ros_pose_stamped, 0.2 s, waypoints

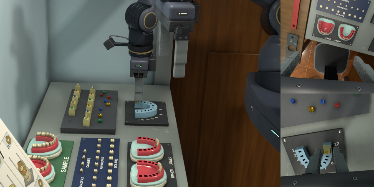R 441 -253 47, -1 0 -100, -25 -97 0, 24. L 451 95 275, 0 0 -100, 0 -100 0, 110. Base. Camera 686 934 580, -19 -90 -40, -98 19 4
right_pose: {position: {x: 0.4409, y: -0.2534, z: 0.0468}, orientation: {x: 0.992, y: -0.125, z: -0.003, w: 0.001}}
right_gripper: {position: 0.0239}
left_pose: {position: {x: 0.4511, y: 0.0953, z: 0.2747}, orientation: {x: -1.000, y: 0.000, z: 0.001, w: 0.001}}
left_gripper: {position: 0.1100}
base: {forward: 0.0000, left: 0.0000, turn_left: 0.000}

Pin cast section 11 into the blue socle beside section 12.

right_pose: {position: {x: 0.4497, y: -0.2537, z: 0.0701}, orientation: {x: 0.985, y: -0.173, z: -0.003, w: 0.001}}
left_pose: {position: {x: 0.4512, y: 0.0954, z: 0.2746}, orientation: {x: -1.000, y: 0.000, z: 0.001, w: 0.000}}
base: {forward: -0.0002, left: 0.0000, turn_left: 0.000}
